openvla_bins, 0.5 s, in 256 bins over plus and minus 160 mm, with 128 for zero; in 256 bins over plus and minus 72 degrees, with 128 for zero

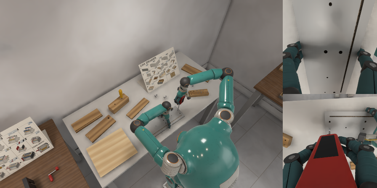R 317 54 1483, 2 60 80, -78 51 -36, 35, tips 0 -27 145, 12 24 146, -12 26 146. L 195 231 1551, 3 61 79, 57 64 -51, 119, tips 0 71 147, 12 -66 147, -12 -66 147. Base. Camera 1403, -2 -60 -80

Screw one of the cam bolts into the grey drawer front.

128 129 129 128 128 128 41 128 128 128 128 128 128 128 128 128 128 128 128 128 128 128 212 128 128 128 128 128 128 128 128 128 128 128 128
